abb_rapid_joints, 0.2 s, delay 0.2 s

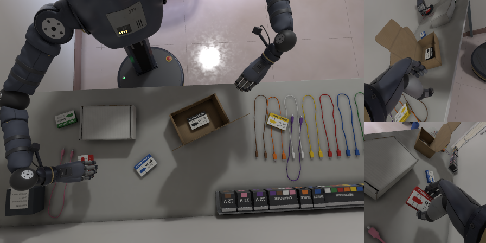R joints 39 61 -23 80 98 -90 -68, 511 -411 915, 2 0 -100, 27 96 0, 55, tips 15 12 125, 21 83 126, 4 82 125, -13 82 122, -27 79 109. L joints 41 82 -44 103 119 -64 -60, 449 356 937, 3 -8 -100, -36 93 -9, 47, tips 15 -16 124, 21 -77 125, 4 -77 125, -13 -78 122, -27 -80 109. Torso joints 665. Base. Camera 614 -19 1778, -12 7 -99, 41 91 1
T_ROB_R: MoveAbsJ [38.5,60.7,-22.8,80.2,98.3,-89.7,-68.1], vmax, fine, tool0;
T_ROB_R: g_MoveTo 55.0;
T_ROB_R: Set_thumb [15.4,12.5,124.6];
T_ROB_R: Set_index [21.0,82.8,125.7];
T_ROB_R: Set_middle [3.6,82.1,125.4];
T_ROB_R: Set_ring [-12.7,81.9,121.8];
T_ROB_R: Set_little [-27.4,79.1,109.1];
T_ROB_L: MoveAbsJ [41.0,82.4,-43.8,102.5,119.4,-64.1,-59.9], vmax, fine, tool0;
T_ROB_L: g_MoveTo 46.6;
T_ROB_L: Set_thumb [15.4,-15.8,124.4];
T_ROB_L: Set_index [20.7,-77.3,125.2];
T_ROB_L: Set_middle [3.8,-77.4,125.3];
T_ROB_L: Set_ring [-12.6,-78.4,121.7];
T_ROB_L: Set_little [-27.4,-79.9,108.9];
Set_torso [665.0];
Set_base [0.0,0.0,0.0];

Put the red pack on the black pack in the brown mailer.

T_ROB_R: MoveAbsJ [40.2,54.3,-26.5,92.1,93.8,-87.3,-55.7], vmax, fine, tool0;
T_ROB_R: g_MoveTo 40.5;
T_ROB_R: Set_thumb [14.8,23.4,123.5];
T_ROB_R: Set_index [21.0,77.2,125.5];
T_ROB_R: Set_middle [3.7,77.4,124.6];
T_ROB_R: Set_ring [-12.6,80.5,121.6];
T_ROB_R: Set_little [-27.5,79.3,109.2];
T_ROB_L: MoveAbsJ [40.9,82.4,-43.8,102.5,119.5,-64.1,-59.9], vmax, fine, tool0;
T_ROB_L: g_MoveTo 46.5;
T_ROB_L: Set_thumb [15.5,-15.6,124.4];
T_ROB_L: Set_index [20.6,-77.4,125.2];
T_ROB_L: Set_middle [3.8,-77.5,125.2];
T_ROB_L: Set_ring [-12.6,-78.5,121.6];
T_ROB_L: Set_little [-27.4,-79.7,108.9];
Set_base [-0.1,0.0,0.0];
